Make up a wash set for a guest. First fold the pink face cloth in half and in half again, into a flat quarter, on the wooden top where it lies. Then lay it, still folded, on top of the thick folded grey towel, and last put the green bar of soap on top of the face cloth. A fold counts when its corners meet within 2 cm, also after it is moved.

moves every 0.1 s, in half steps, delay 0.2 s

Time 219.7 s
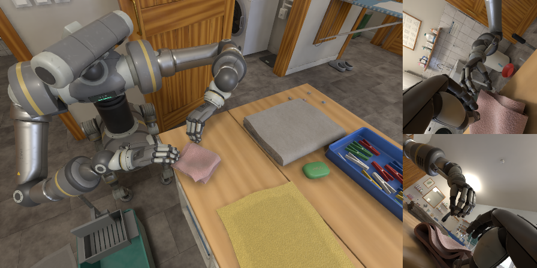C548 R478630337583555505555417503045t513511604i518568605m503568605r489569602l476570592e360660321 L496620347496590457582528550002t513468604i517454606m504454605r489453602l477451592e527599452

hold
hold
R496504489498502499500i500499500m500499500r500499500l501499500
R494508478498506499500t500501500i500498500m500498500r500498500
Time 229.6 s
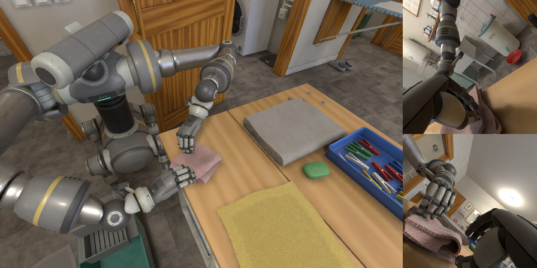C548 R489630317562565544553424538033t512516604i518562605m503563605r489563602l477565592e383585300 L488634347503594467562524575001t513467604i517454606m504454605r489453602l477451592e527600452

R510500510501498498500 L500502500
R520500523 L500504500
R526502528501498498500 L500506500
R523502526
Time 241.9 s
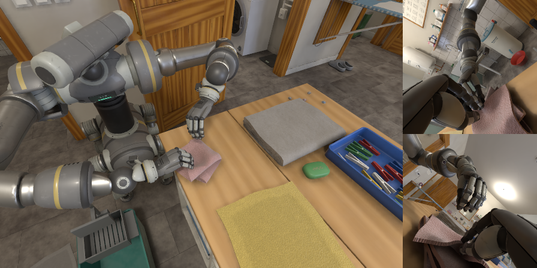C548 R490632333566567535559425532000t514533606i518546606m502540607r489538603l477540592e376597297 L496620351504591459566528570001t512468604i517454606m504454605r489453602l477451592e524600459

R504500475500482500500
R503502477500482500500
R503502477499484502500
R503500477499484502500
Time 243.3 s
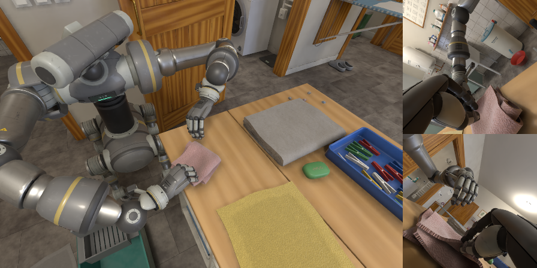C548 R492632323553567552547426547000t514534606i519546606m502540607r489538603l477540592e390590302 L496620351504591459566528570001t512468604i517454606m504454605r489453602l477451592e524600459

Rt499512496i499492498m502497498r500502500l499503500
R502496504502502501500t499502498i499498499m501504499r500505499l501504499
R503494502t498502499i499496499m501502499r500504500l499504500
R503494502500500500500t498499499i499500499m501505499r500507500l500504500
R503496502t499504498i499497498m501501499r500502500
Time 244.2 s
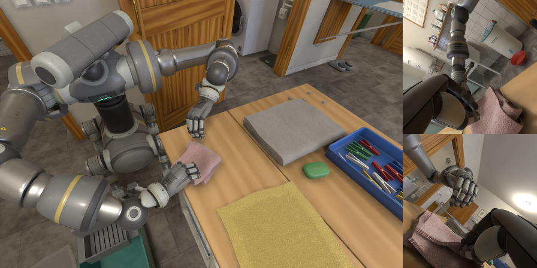C548 R492631323553567552548426547002t512531605i518546606m504546605r489546602l477547592e389589301 L496620351504591459566528570001t512468604i517454606m504454605r489453602l477451592e524600459

R461494485501516498500t500495499i500508498m500505501r500505500l500506500
R449494490502524497500t500494501i500504501r500505500l500505500
R437498506502530497500t500492501i500504501m500506500r500507500l500507500e397504482
R431508522502532497500i500501502m500504500e389524486
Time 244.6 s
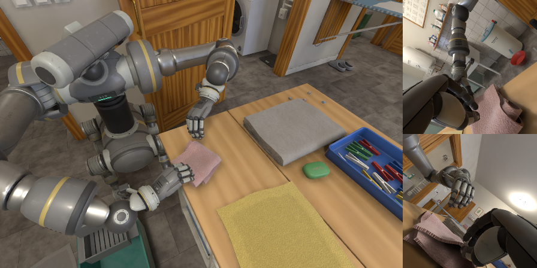C548 R485630320558566547552425541009t512530603i518553603m504551605r489550602l477552592e377588298 L496620351504591459566528570001t512468604i517454606m504454605r489453602l477451592e524600459

R433516534504532495500t501493501i500504501m500506500r500507500l500507500e387556492
R438522537502530494500t501491500i500507500m500508500r500508500l500508500
R453522534501526496500t500490500i500509500m500510500r500509500l500509500
R468522528502524494500t500493500
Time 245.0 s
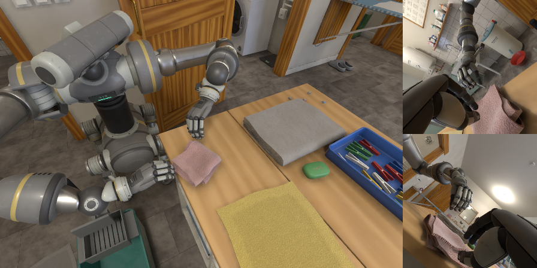C548 R471632324570563533557422526023t512522604i518557605m504557605r489558602l477560592e353599296 L496620351504591459566528570001t512468604i517454606m504454605r489453602l477451592e524600459

R476522524502522494500
R482520519501520496500m500501500
R490516515500520497500
R494514508500520497500
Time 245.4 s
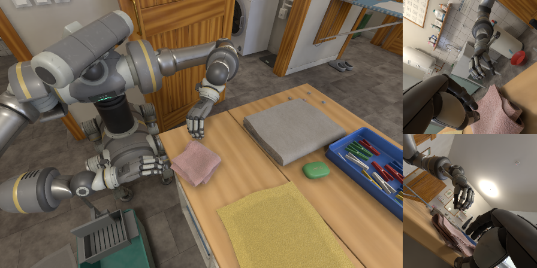C548 R464636330577560520558420515039t513513604i518565605m504566605r489566602l477567592e340628304 L496620351504591460566528570001t512468604i517454606m504454605r489453602l477451592e524600459

hold
R498502499501504498500
hold
hold
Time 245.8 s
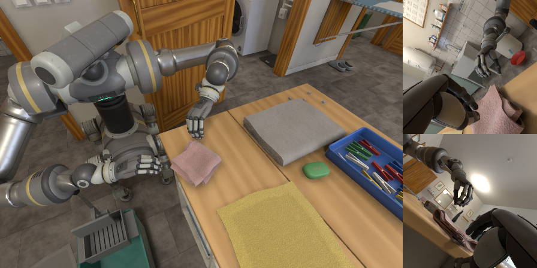C548 R463638331580559512558419509040t513513605i518565605m504566605r489566602l477567592e338644312 L496620351504591459566528570001t512468604i517454606m504454605r489453602l477451592e524600458

R526494518500508503500t500503500i500497500m500498500r500498500l500498500e537546521
R548490536501514506500i500498500m500499500r500495500l500495500e573586542
R552490534499516504500t500508499i500496500m500498500r500495500l500495500e580580547
R545490523499512502500t500502500m500498500r500498500l500498500e568552536
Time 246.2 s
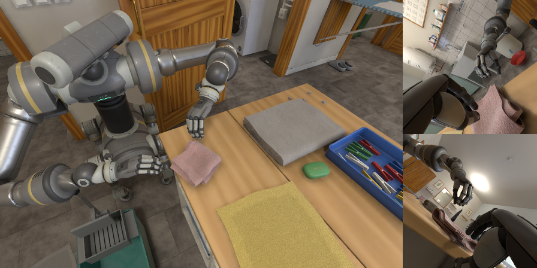C548 R466638334579560509560420506037t513514605i518564605m504565605r489565602l477566592e346653317 L496620351504591459566528570001t512468604i517454606m504454605r489453602l477451592e524600459

R534490514t500503500i500496500m500495500r500497500l500498500e551526520
R528494507m500495500e533510506
R522496502t500503500m499500500e526502500
R520496500t500508499i500496499m500499500r500498500l500497500e521500499
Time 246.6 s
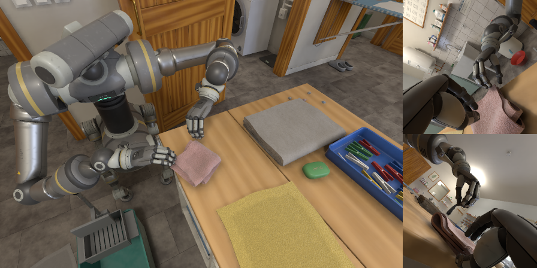C548 R475636338579561503561421503029t513519604i518560605m504561605r489560602l477562592e357660322 L496620351504591459566528570001t512468604i517454606m504454605r489453602l477451592e524600459

R513494500t500502500i500498500m500497500e515498497
R508492499t500501500m500499500r500496500l500496500e511498496
R504490498t500505499i500497500m500498500r500495500l500495500e508496496
R502490497t500501500i500498500m500498500r500498500l500497500e504494495
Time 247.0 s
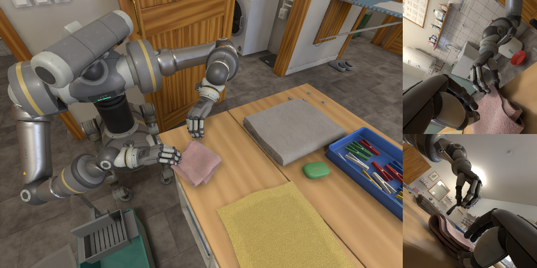C548 R479635338579561503561421503022t513523604i518557605m503559605r489557602l477559592e361660321 L496620351504591459566528570001t512468604i517454606m504454605r489453602l477451592e524600459

R500496497t500503500i500495500m500495500r500497500l500497500e500496497
R497502498i500496500m500495500r500496500l500497500e497500500
R496504499t500503501i500495500m500495500l500496500e494502501
R497504500i500495500m500495500r500496500l501496500e494502501
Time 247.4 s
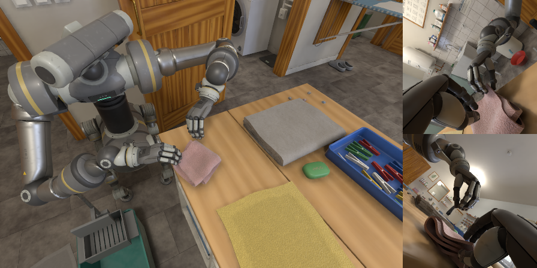C548 R479634337579561503561421503016t513526604i518553605m503555605r489553602l476554592e361659321 L496620351504591459566528570001t512468604i517454606m504454605r489453602l477451592e524600459

R497504500t500504500i500495500m500495500r500495500l501494500e496502502
R497504500t500506500i500495500m500495500r500495500l500495500e496502502
Rt500506500i500495500m500495500r500495500l500495500e497500500
Rt500506500i500494500m500495500r500495500l500495500
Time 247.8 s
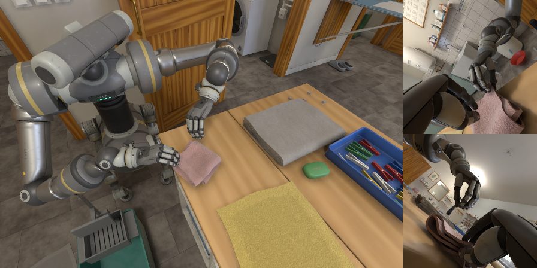C548 R478634337579561503561421503007t513529605i518547605m503549605r489547602l477548592e360660321 L496620351504591459566528570001t512468604i517454606m504454605r489453602l477451592e524600459

R500500500t500508499i500493498m500494499r500495500l500494500
Rt500509499i500492498m500493499r500494500l500495500
Rt500505498i500496499m500492499
Rt500507498m500494499
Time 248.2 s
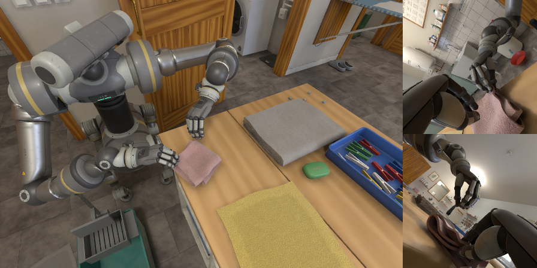C548 R478635337579561503561421503003t513529606i518543606m503546606r489541602l476542592e360660321 L496620351504591459566528570001t512468604i517454606m504454605r489453602l477451592e524600459

Rt501515496i499493498m501497498
Rt501521494i499491496m501497497
Rt502524493i498489496m501496497
R494496501
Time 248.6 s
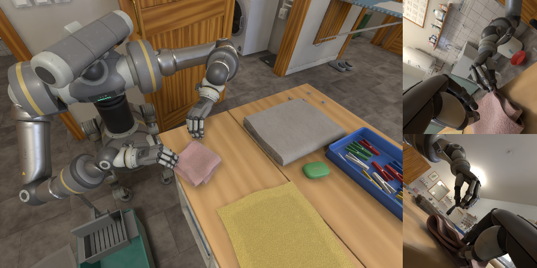C548 R478635337579561503561421503001t513529606i518543606m503543607r489538602l477540592e360660321 L496620351504591459566528570001t512468604i517454606m504454605r489453602l477451592e524600459

R492492501
R492490501
R493490499500498500500
R494490498500494500500
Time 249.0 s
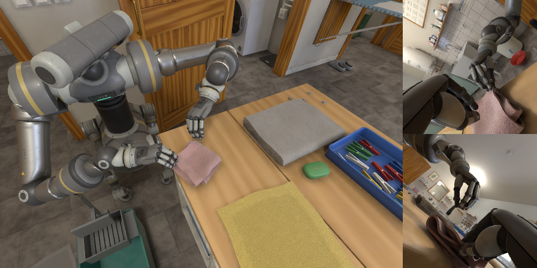C548 R477633338579561503561421503001t512531606i517544606m503544607r489538602l477540592e359659320 L496620351504591459566528570001t512468604i517454606m504454605r489453602l477451592e524600459

R494492498
hold
hold
R500498500
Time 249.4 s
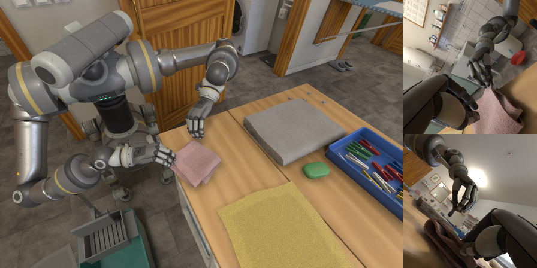C548 R476632337579561506561421504001t512531606i517544606m503544607r489538602l477540592e358657318 L496620351504591459566528570001t512468604i517454606m504454605r489453602l477451592e524600459

hold
R500500500500498500500t502521493i500489496r500501500
R504502501500498503500t502514495i500494497m500497497r500504500l499504500
R506504499499498507500t501509497i500497499m500498498r500505500l500504500
R507500501498500509500t500501498i500504500m500502499r500507500l500507500
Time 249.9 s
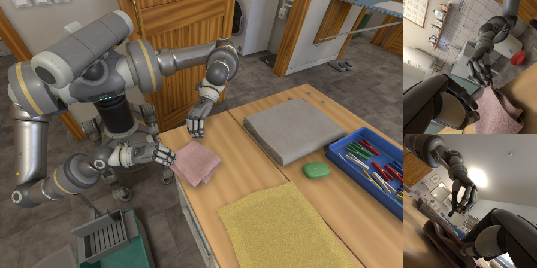C548 R476632337579562506561421505001t512531606i517543606m503545607r489538602l477540592e358656317 L496620351504591459566528570001t512468604i517454606m504454605r489453602l477451592e524600459

R504498501498500509500t501506498i501503501m500499500r500503500l501503500
R502496501501500508500t501504498i501505499m500502500r500505500l500504500
R498496499499500507500t501499498i501508498m500506500r500507500l500505500
R497496500499500504500t501496498i500512497m500508499r500507500l500508500
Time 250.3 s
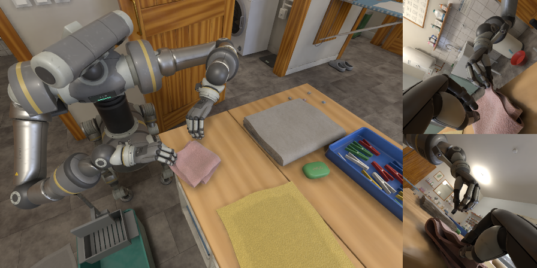C548 R477632337575566506566425506003t512530606i517544606m503546606r489544602l477546592e360654315 L496620351504591459566528570001t512468604i517454606m504454605r489453602l477451592e524600459

Ri500509498r500505500l500506500
R500500500t500497500i500502501m500502500
Ri500497502
Rt500499501m500499500
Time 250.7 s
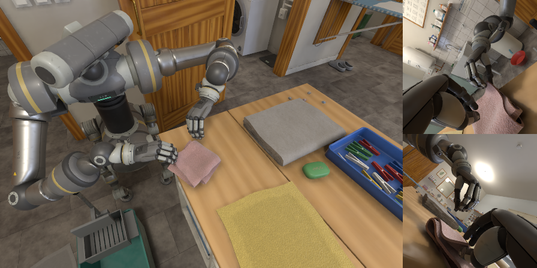C548 R477631337573568506568427506014t513527603i518556603m503553605r489552602l477553592e361652314 L496620351504591459566528570001t512468604i517454606m504454605r489453602l477451592e524600459

hold
R500502500500502497500
R500506500502506491500
R501508498501508488500i500499500r500499500l500499500
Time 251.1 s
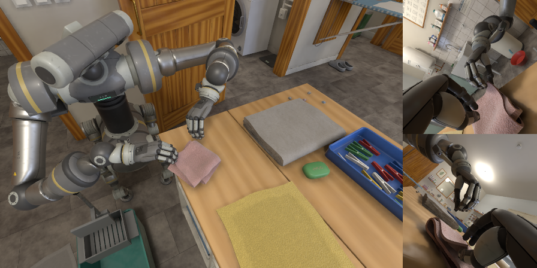C548 R477631337573568506568427505014t513526604i518552605m503553605r489552602l476554592e361653315 L496620351504591459566528570001t512468604i517454606m504454605r489453602l477451592e524600459

R505506497501508488500t500505499i499497499m500499500r500495500l500495500
R505502497499508492500t500501500i500499500r500499500l500498500
R501502498t500501500r500498500l501499500
R497504500t500503499i500498500m500499500r501497500l501497500
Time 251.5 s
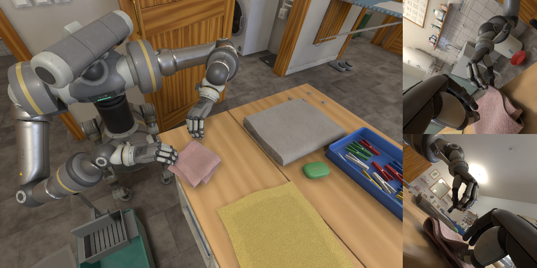C548 R477632337578562502562422501010t513528604i518551605m503552605r489550602l476551592e361660321 L496620351504591459566528570001t512468604i517454606m504454605r489453602l477451592e524600459

Rt501509497i499494498m500498499
R497504500t501512496i499493498m500497499r500497500
hold
Rl500499500
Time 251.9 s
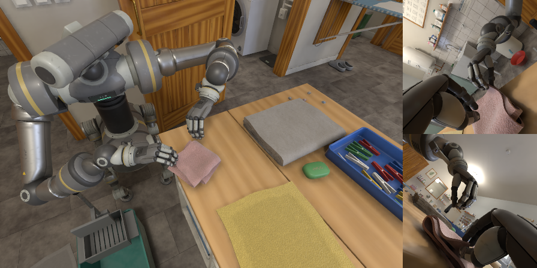C548 R477633337579562501562421501003t514533603i517547604m503550605r490547602l477548592e360660321 L496620351504591459566528570001t512468604i517454606m504454605r489453602l477451592e524600459

Ri500496499m500498500r500499500
Rt500507498l500499500
Ri500495498r500499500l500499500
Rt500508497m500498499r500498500l500498500
Rm500497499
hold
R502500497500498500500
R503500490500492500500
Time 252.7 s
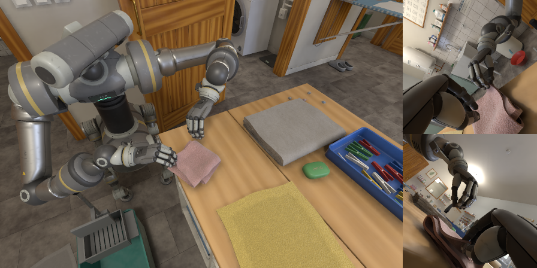C548 R477633337579562501562421501000t514535602i517547604m503548604r489544602l477545592e360660321 L496620351504591459566528570001t512468604i517454606m504454605r489453602l477451592e524600459

R502500484501488498500
R505500481500486497500
R506502482500486497500
R508502483501486496500
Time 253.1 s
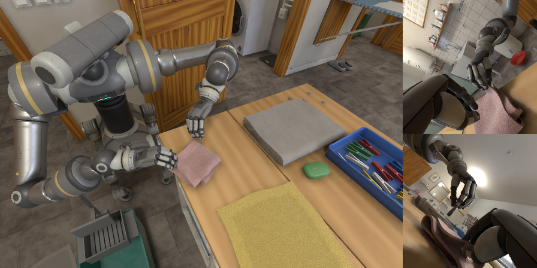C548 R478633335579561506561421504000t514535602i517547604m503548605r489544602l477545592e358656317 L496620351504591459566528570001t512468604i517454606m504454605r489453602l477451592e524600459

R505502484501490496500e492450465
hold
R500500497501498498500
hold
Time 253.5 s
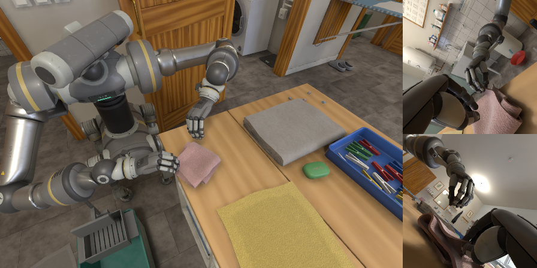C548 R479633331580559513558419510000t514535602i517547604m503548604r489544602l477545592e356644309 L496620351504591459566528570001t512468604i517454606m504454605r489453602l477451592e524600459

R500500500500500500500
hold
L502502478501502498500
L504508447505502497500
R501502498 L501518422509500492500
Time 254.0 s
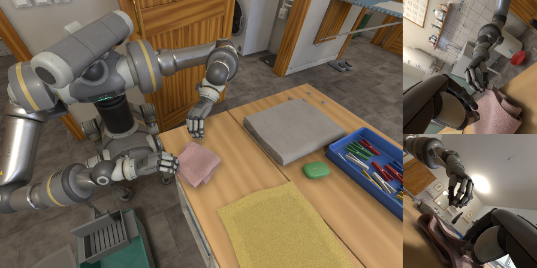C548 R479633331580558513558419509000t514535602i517547604m503548604r489544602l477545592e356644308 L496620350504591459566528570001t512468604i517454606m504454605r489453602l477451592e525599456

L498526412510500490500
L497532414509500492500
L497536419507500491500
L498536435507500491500
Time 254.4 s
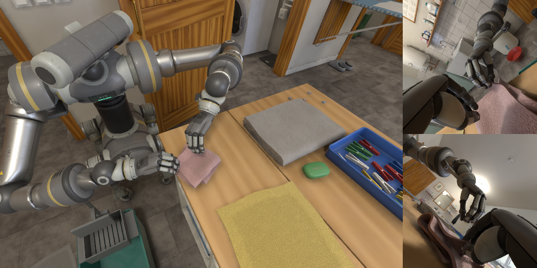C548 R479633331580558513558419509000t514535602i517547604m503548604r489544602l477545592e356644308 L497624334509594466568519571001t512468604i517454606m504454605r489453602l477451592e531595436

L497532455507500491500e503502444
L498526473
L500522487501498498500
L505514494
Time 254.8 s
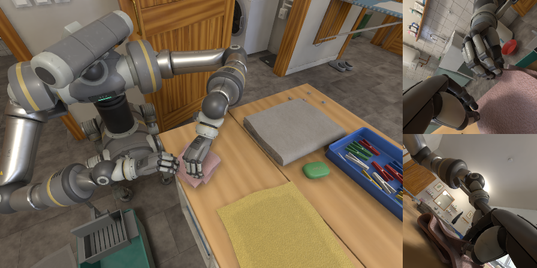C548 R479633331580558513558419509000t514535602i517547604m503548604r489544602l477545592e356644308 L496632321515595471569511571001t512468604i517454606m504454605r489453602l477451592e532594422

L508508496
L511504496
L511502496
L509500495
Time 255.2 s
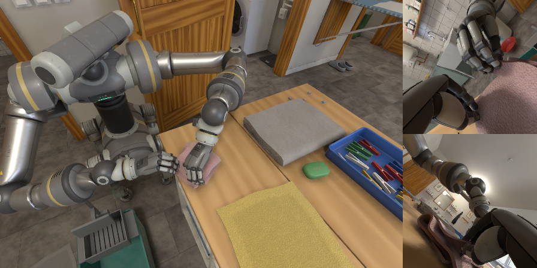C548 R479633331580558513558419509000t514535602i517547604m503548604r489544602l477545592e356644308 L498634320515595471569510572001t512467604i517454606m504454605r489453602l477451592e532595421

L509500495
hold
L504500498
L501500498
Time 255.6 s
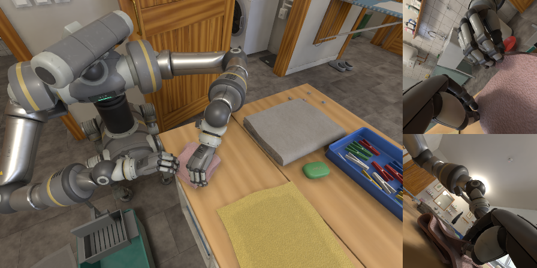C548 R479633331580558513558419509000t514535602i517547604m503548604r489544602l477545592e356644308 L500635319515595471569511572001t512467604i517454606m504454605r489453602l477451592e532595421

hold
hold
L498496499504500495500
L497488498511500489500
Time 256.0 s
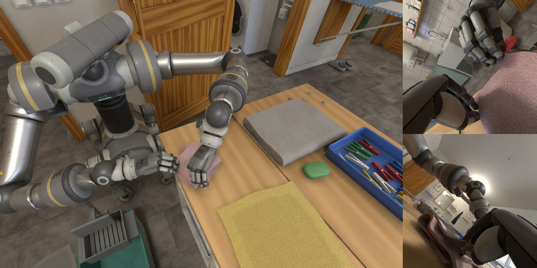C548 R479633331580558513558419509000t514535602i517547604m503548604r489544602l477545592e356644308 L500635318515595471569511572001t512467604i517454606m504454605r489453602l477451592e532595421

L493486492518500484500
L489492489519500482500
L487502487516500482500
L490508490513500487500
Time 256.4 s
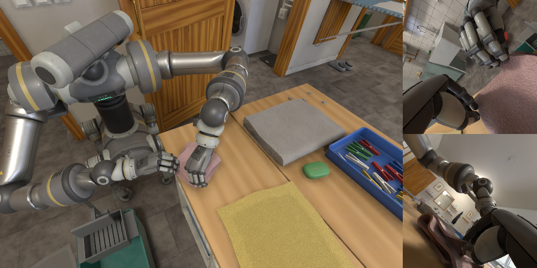C548 R479633331580558513558419509000t514535602i517547604m503548604r489544602l477545592e356644308 L499633317525595482569495572001t512467604i517454606m504454605r489453602l477451592e531590414

L492510494508500493500
L498512496
L501512496
L504512495
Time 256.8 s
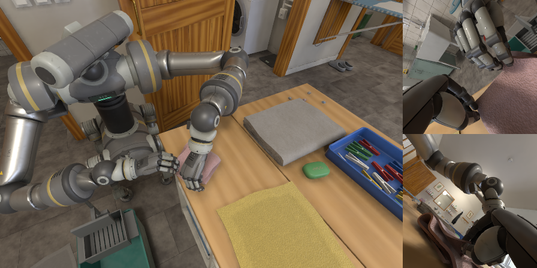C548 R479633331580558513558419509000t514535602i517547604m503548604r489544602l477545592e356644308 L497635316531594488569486572001t512467604i517454606m504454605r489453602l477451592e530588408

L502510497
L503506500
L501502498
hold
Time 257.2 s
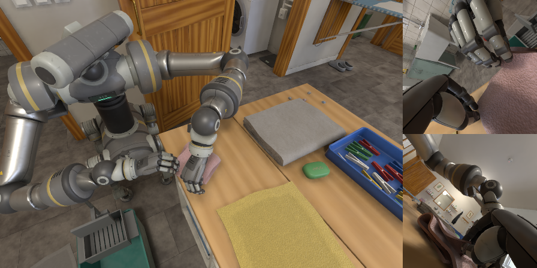C548 R479633331580558513558419509000t514535602i517547604m503548604r489544602l477545592e356644308 L498637315531594488569486571001t512467604i517454606m504454605r489453602l477451592e530589408

hold
hold
L503500500501500498500
L506502499
L505502497
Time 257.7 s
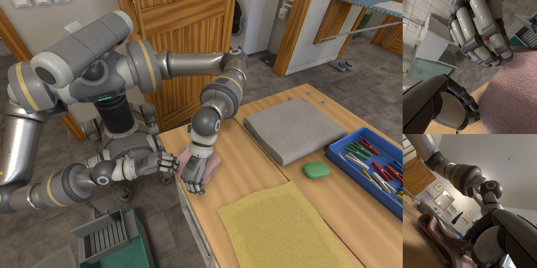C548 R479633331580558513558419509000t514535602i517547604m503548604r489544602l477545592e356644308 L498637315532594488568486571001t512467604i517454606m504454605r489453602l477451592e530589407

L507502495
L507500495
L508498496
L506492499499500502500
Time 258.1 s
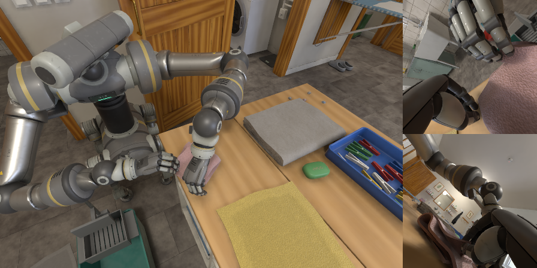C548 R479633331580558513558419509000t514535602i517547604m503548604r489544602l477545592e356644308 L500637314532594489568485571001t512467604i517454606m504454605r489453602l477451592e530589407

L502484501496500505500
L502474507491500508500
L503468515484500513500
L500468533481500518500e511520564
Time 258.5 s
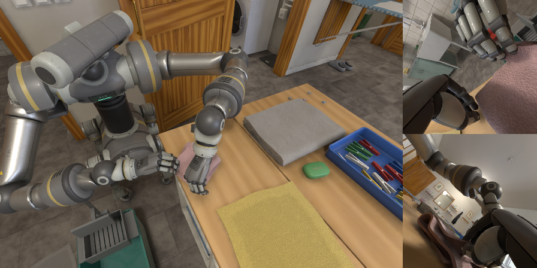C548 R479633331580558513558419509000t514535602i517547604m503548604r489544602l477545592e356644308 L500634314529595485569490572001t512467604i517454606m504454605r489453602l477451592e530589409

L492472549478500521500
L486484560477500523500
L481494564477500523500
L477504561480500522500
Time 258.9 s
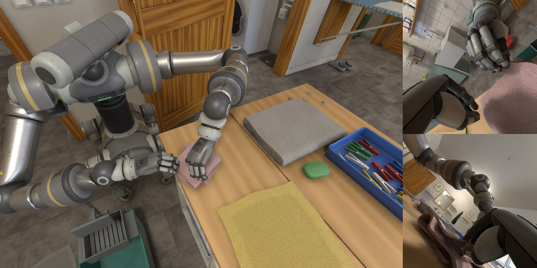C548 R479633331580558513558419509000t514535602i517547604m503548604r489544602l477545592e356644308 L499628322517595472569509572001t512467604i517454606m504454605r489453602l477451592e532592421

L478512554482500519500
L483514538486500514500
L488514521491500508500
L494510508496500505500
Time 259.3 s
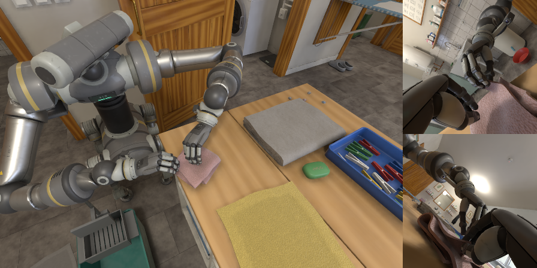C548 R479633331580558513558419509000t514535602i517547604m503548604r489544602l477545592e356644308 L493629334502590457565531569001t512467604i517454606m504454605r489453602l477451592e530598443

L498504503
hold
hold
R500500500 L495504503
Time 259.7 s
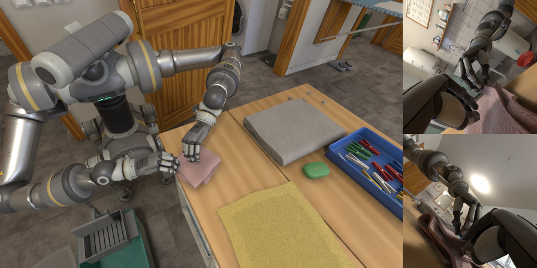C548 R479633331580558513558419509000t514535602i517547604m503548604r489544602l477545592e356644308 L492631336500589455565534568001t512467604i517454606m504454605r489453602l477451592e529599445

L489508507
L490512510
L492514507
L496514502
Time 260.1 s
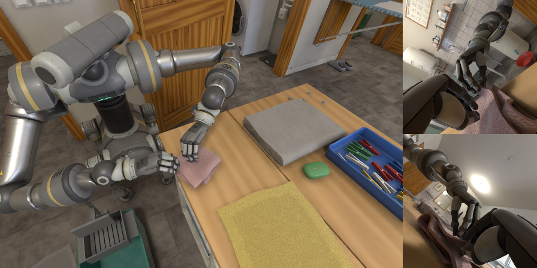C548 R479633331580558513558419509000t514535602i517547604m503548604r489544602l477545592e356644308 L491632337500589455565534568001t512467604i517454606m504454605r489453602l477451592e529599446

L500510500
L500506500
hold
R500496503t500504499i500497499m500499500r500502500l500502500
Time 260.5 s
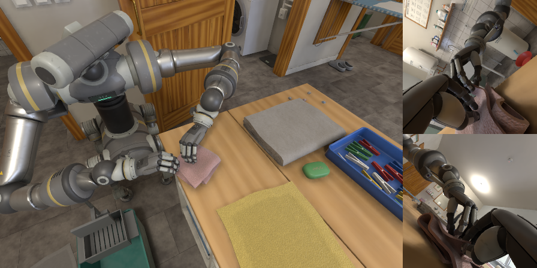C548 R479633331580558513558419509000t514535602i517547604m503548604r489544602l477545592e356644308 L490634337500590455565534568001t513467604i517454606m504454605r489453602l477451592e529599446

R499494504499500502500t499497501i500501500m500501500r500505500l500505500
R498492503t499491502i500505501m500504501r500509500l500506500 Lt500501501
R496494502499500504500t499493502i500503501m500502501r500506500l500505500
R489494501501500506500t499492501i500506500m500505500r500506500l500506500e491484493
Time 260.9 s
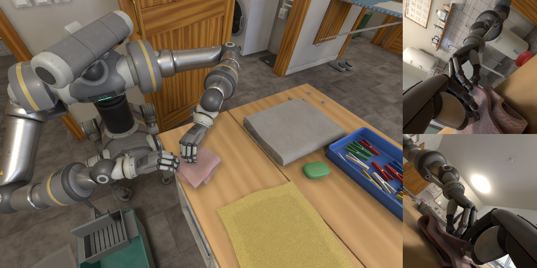C548 R479632332580559513558419510005t513532604i517549605m503550605r489548602l477549592e356644308 L490634337500590455565534568001t512468604i517454606m504454605r489453602l477451592e529599446

R482494501499500504500t500498500i500501500m500501500r500501500l500503500e482482491
R470496499500498500500t500496500i500504500m500504500r500504500l500505500e467476490
R461500495500496497500t500499500i500501500m500501500r500501500l500502500e455468490
R456512491502494494500t500496500i500504500m500504500r500504500l500505500e446464491 Lt500501500
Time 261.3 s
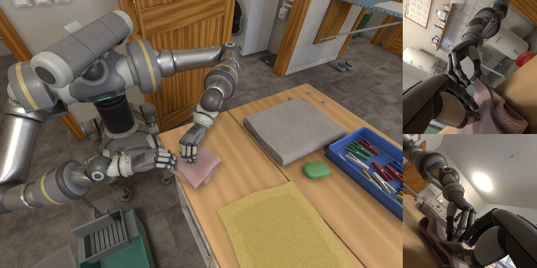C548 R475631332578561513560421510015t512526604i517553605m503553605r489553602l477555592e352640307 L490634337500590455565534568002t512468605i517454606m504454605r489453602l477451592e529599446

R457526494502492491500t500499500i500501500m500501500r500501500l500501500
R471536492502490491500t500496500i500504500m500504500r500504500l500504500 Lt500501499
R483536492502490491500t500493500i500506500m500506500r500506500l500506500
R492522497i500506500m500506500r500507500l500506500
